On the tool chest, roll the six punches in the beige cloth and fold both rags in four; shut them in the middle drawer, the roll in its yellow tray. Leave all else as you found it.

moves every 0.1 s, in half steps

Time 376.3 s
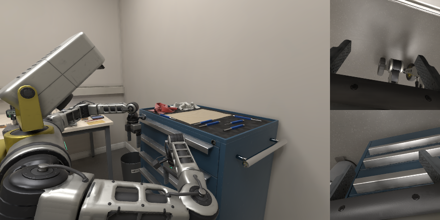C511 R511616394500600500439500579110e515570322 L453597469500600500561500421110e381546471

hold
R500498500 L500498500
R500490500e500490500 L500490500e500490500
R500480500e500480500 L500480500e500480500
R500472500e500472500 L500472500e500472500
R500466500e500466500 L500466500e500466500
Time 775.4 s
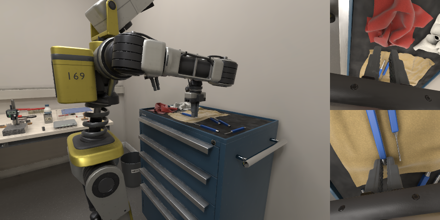C511 R539552455500600500582500557009e547496384 L487520505525597497576483562016e402469521

R500518500
hold
hold
hold
R500500500500500500510
R500500500500500500506
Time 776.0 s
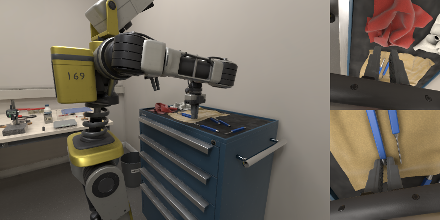C511 R539554455500600500582500557010e547497383 L487520505525597497576483562016e402469521

hold
hold
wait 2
R501482499
R501452499
R500446500
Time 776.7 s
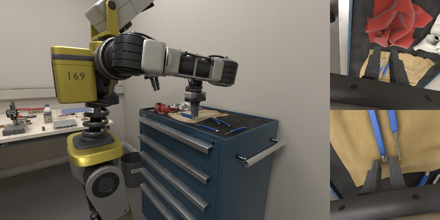C511 R540549455500600500582500557015e547495383 L487520505525597497576483562016e402469521

R499470501
hold
hold
hold
R531502480500512500500
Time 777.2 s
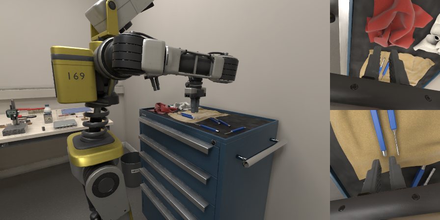C511 R540545455500600500583500556015e547493383 L486520505525597497576483562016e402469521

R562504462500524500500
R576504453500530500500
R574504455500530500500
R573502456500530500500
R573502456500530500500
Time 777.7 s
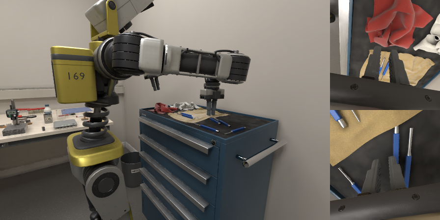C511 R560546443500600500595500531015e550493372 L487520505525597497576482562016e402469521

R573504453500528500500
R567504456500526500500
R542502474500518500500
hold
hold
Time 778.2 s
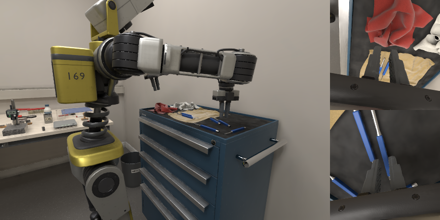C511 R571547436500600501599500516015e551493366 L487520505525597497576483562016e402469521

hold
R500518500
R500532500
R500530500
R500518500
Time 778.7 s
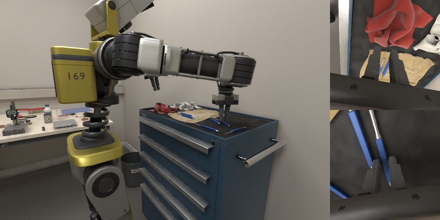C511 R571552436500600500599500516015e551496366 L487520505525597497576483562016e402469521

R500514500
R500514500
hold
hold
hold
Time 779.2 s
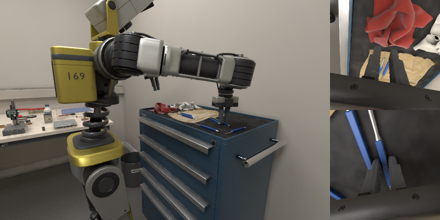C511 R571554436500600500599500516015e551497366 L487520505525597497576483562016e402469521

R500500500500500500485
hold
hold
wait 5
R500466500
R497436506500498500500
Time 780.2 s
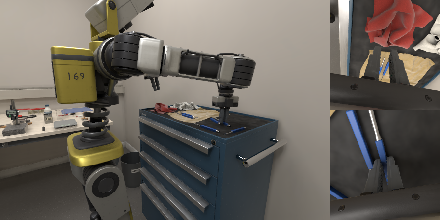C511 R571552435500600500599500516010e551496366 L487520505525597497576483562016e402469521

R478448532500490500500
R454482559500480500500
R445500572499476499500
R446500573500476500500
R446498570500476500500
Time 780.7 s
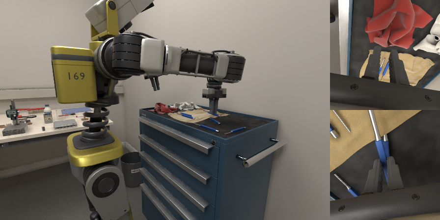C511 R560546450500600500595500532010e549493379 L487520505525597497576483562016e402469521

R445498572500478500500
R445500572500478500500
R445500572503476500500
R445500572503476500500
R450502566500478500500
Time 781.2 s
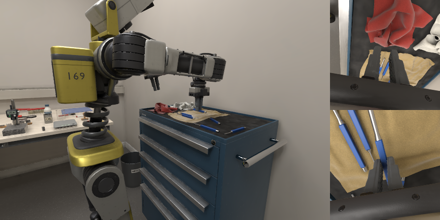C511 R545546469500600500585500552010e540492397 L487520505525597497576482562016e402469521

R468512542500486500500
R489524514
R501530499
R501530499
R500524500
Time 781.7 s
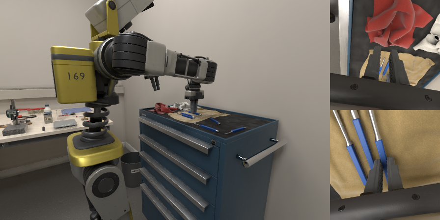C511 R542552475500600500582500557010e536495403 L487520505525597497576483562016e402469521

R500518500
R500508500
hold
hold
R500500500500500500510
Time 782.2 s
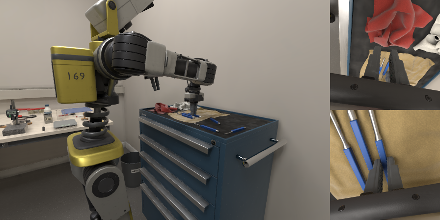C511 R541554475500600500582500557010e536496403 L487520505525597497576483562016e402469521

R500500500500500500506
hold
hold
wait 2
R500482500
R500450500
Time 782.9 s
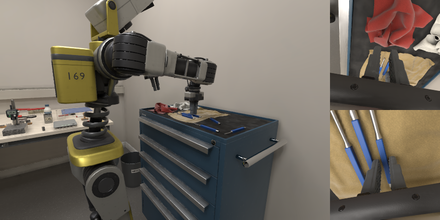C511 R541551475500600500582500557016e536495403 L487520505525597497576483562016e402469521

R500446500
R500472500
hold
hold
hold
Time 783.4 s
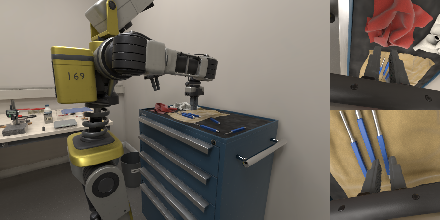C511 R541546475500600500582500557016e537492403 L487520505525597497576483562016e402469521

R522502468500512500504
R543502438500526500500
R554504424500530500500
R551504427500530500500
R550504428499530501500
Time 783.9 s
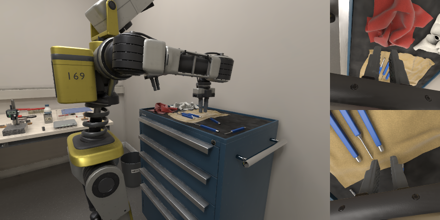C511 R553546458500600501593500537020e545493388 L487520505525597497576483562016e402469521

R550504428499530501500
R551504427500530500500
R548502433500526500500
R530502460499516499500
R510500487
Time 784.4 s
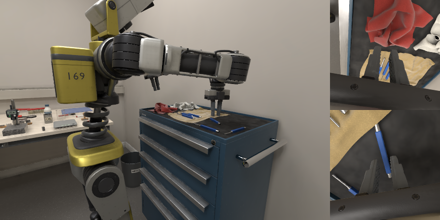C511 R564547443500600500599500516020e550494372 L487520505525597497576482562016e402469521

hold
hold
R500518500
R500532500
R500532500
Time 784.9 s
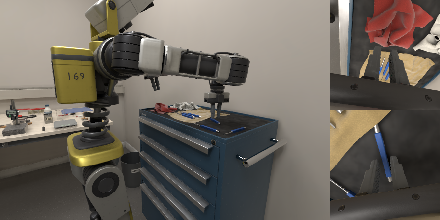C511 R564551443500600500599500516020e550495372 L487520505525597497576483562016e402469521

R500520500
R500514500
R500512500
R500508500
hold
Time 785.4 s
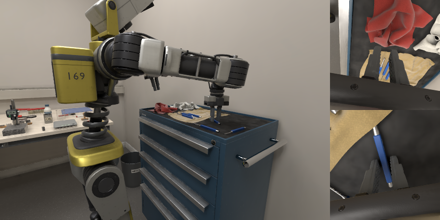C511 R564554443500600500599500516020e550497373 L487520505525597497576483562016e402469521

hold
R500500500501500501480
hold
hold
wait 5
R503498486
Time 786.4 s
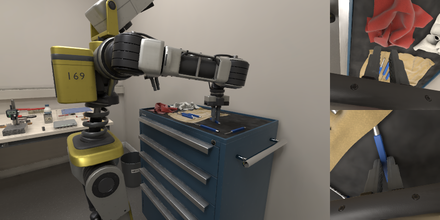C511 R564554443500600500599500516010e550497372 L487520505525597497576483562016e402469521

R505498472
R505498466
R505496466
R505496466
R504490467
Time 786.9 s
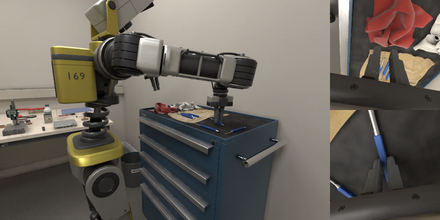C511 R565554435500600501599500516010e551497364 L487520505525597497576483562016e402469521

R502462480
R496438499
R474452527497490500500
R451482550497480500500
R440498562500476500500
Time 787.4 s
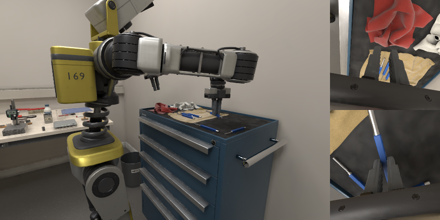C511 R560544438500600500597500523010e551493366 L487520505525597497576482562016e402469521

R439500563501476501500
R437500562500478500500
R439500560500478500500
R439500560501476499500
R440500562503476500500
